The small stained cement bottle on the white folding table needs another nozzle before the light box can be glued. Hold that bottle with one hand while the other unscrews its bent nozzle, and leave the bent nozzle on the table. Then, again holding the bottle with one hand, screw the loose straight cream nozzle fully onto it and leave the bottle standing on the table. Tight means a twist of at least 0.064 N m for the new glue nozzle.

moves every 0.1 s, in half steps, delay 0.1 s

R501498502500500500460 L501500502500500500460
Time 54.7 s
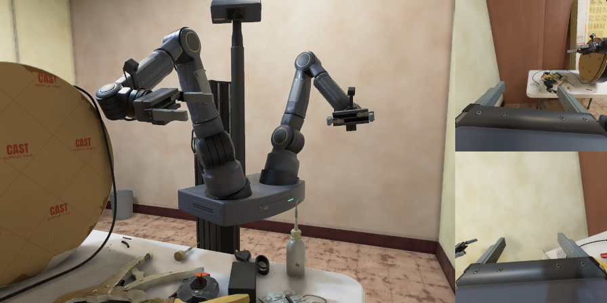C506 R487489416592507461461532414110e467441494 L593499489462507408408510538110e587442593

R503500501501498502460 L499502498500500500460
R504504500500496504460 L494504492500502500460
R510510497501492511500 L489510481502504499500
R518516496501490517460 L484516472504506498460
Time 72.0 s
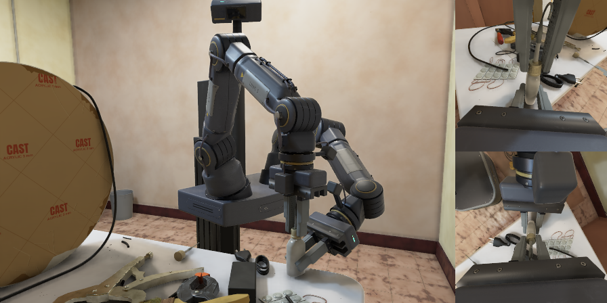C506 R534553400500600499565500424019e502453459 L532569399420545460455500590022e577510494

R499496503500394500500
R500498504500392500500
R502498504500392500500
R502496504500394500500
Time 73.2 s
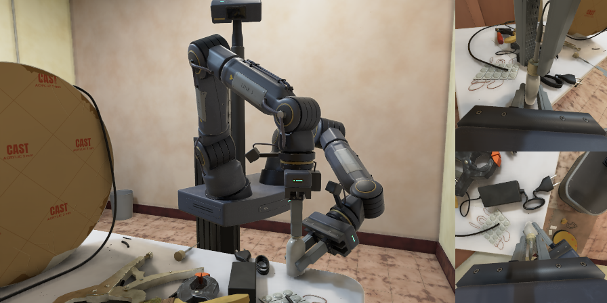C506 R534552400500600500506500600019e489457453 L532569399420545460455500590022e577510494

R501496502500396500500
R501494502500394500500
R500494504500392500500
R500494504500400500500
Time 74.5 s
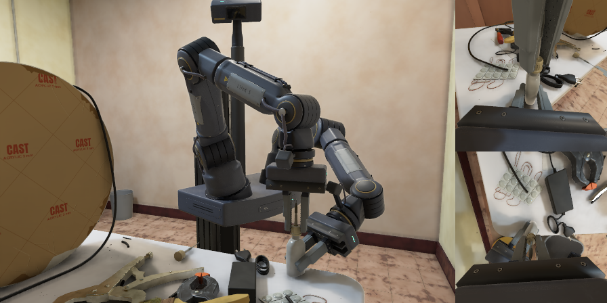C506 R534551400500600500406500535019e484459450 L532569398420545460455500590022e577510494

R484472508
R460476515
R439486520500502500500
R420496527
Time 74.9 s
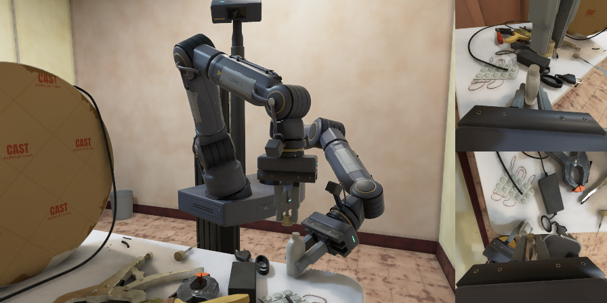C506 R528546401500600500407500536019e481456454 L532569398420545460455500590022e577510494

R408504531500502500500
R406510531
R408512531501504502500
R414518530
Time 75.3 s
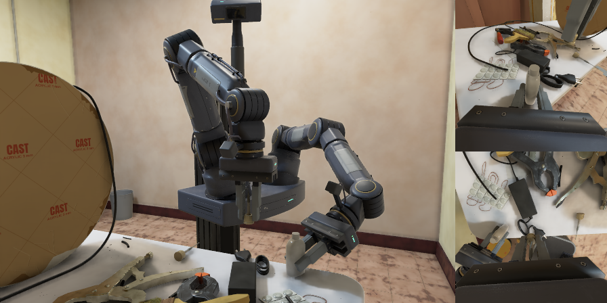C506 R509548407500600500407500537019e472451464 L532569399420545460455500590022e577510494

R422526526500502500500
R445542520500502500500
R469558510
R487572506
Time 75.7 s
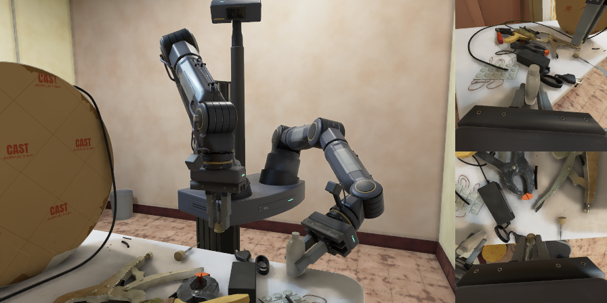C506 R494555412500600500408500539019e469449469 L532569399420545460455500590022e577510494

R497572504500502500500e494530454
R499558503
R501544502
R501524502
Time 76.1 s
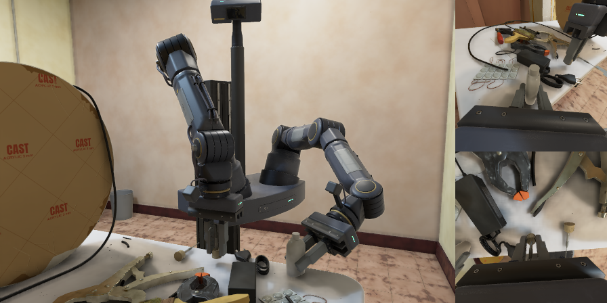C506 R493570412500600501408500540019e468454461 L532569398420545460455500590022e577510494

R501510502
R499502503
hold
hold
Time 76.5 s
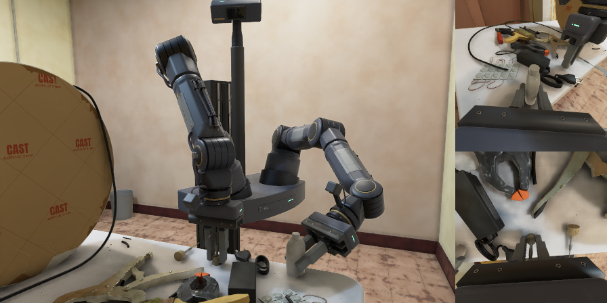C506 R493572412500600500408500540019e468456459 L532569398420545460455500590022e577510494

hold
R501498502498500501517
hold
hold
hold
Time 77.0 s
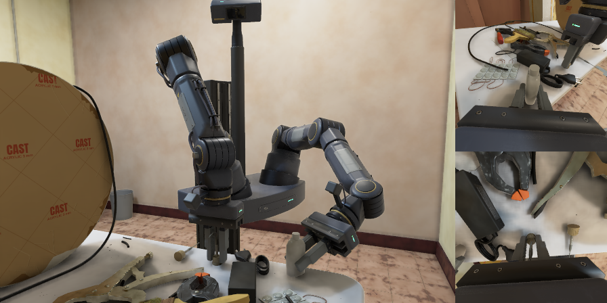C506 R494572412500600500408500540019e468456459 L532569398420545460455500590022e577510494

hold
hold
R499490503
R499474503
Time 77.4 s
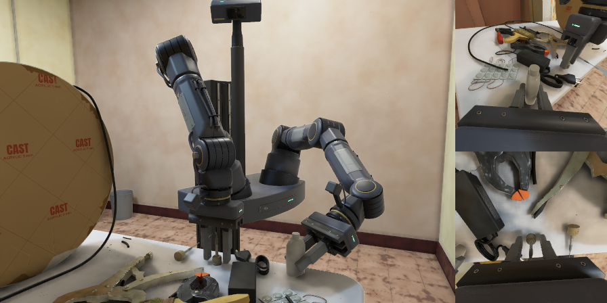C506 R494572412500600500408500540036e468456459 L532569398420545460455500590022e577510494

R501452502
R501424502
R495416504498500501500
R489426505493500503500
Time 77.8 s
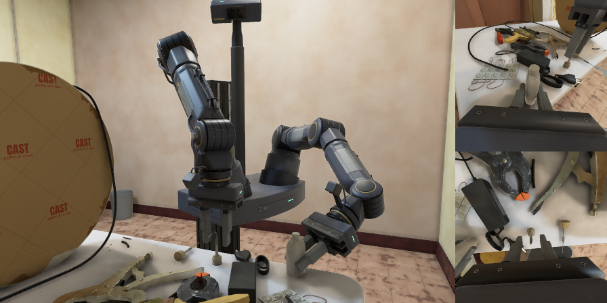C506 R493560412500600499408500540036e468451465 L532569398420545460456500590022e577510494

R478450506484500508500
R467474509474500510500
R460492513468500513500
R458500514466500516500
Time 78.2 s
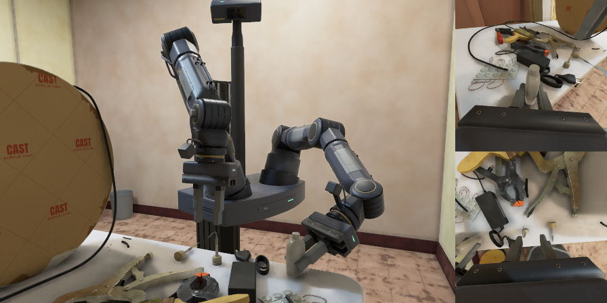C506 R488551413494599485408500540036e468445478 L532569399420545460456500590022e577510494

R457504512466500516500
R457504512465500515500
R459506511467502514500
R469512510471500514500
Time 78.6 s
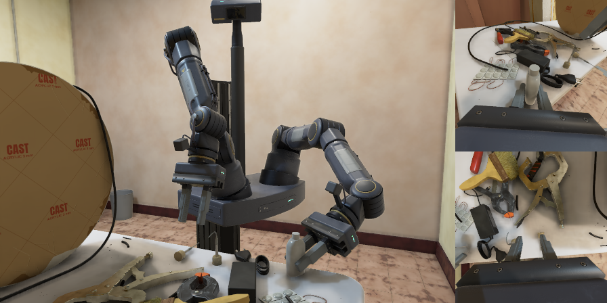C506 R478553415483590461408500540036e468442487 L532569399420545460455500590022e577510494

R475518508473500513500
R481528507475500512500
R487534504476500509500
R490534503477500509500
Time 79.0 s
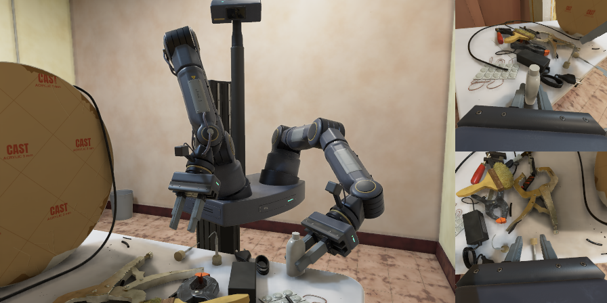C506 R474558417475580445408499540036e468443485 L532569399420545460455500590022e577510494

R492528502479500508500
R496518502485500505500
R501508502
hold
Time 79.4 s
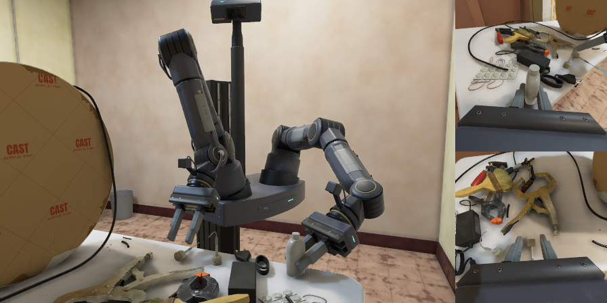C506 R472564417472571436408500540036e467448472 L532569398420545460455500590022e577510494

hold
R500498500498500501495
R500506500
R501514502
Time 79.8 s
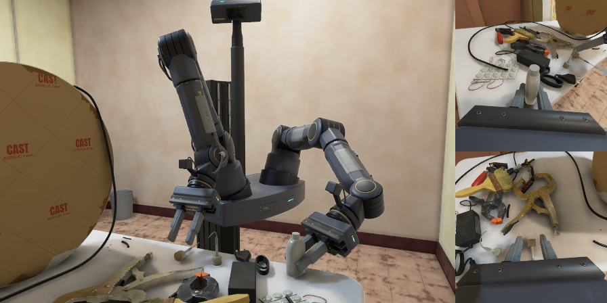C506 R472564417471570435408500540036e467449470 L532569399420545460455500590022e577510494

R499524503
R500528500
R500526500
R501518502
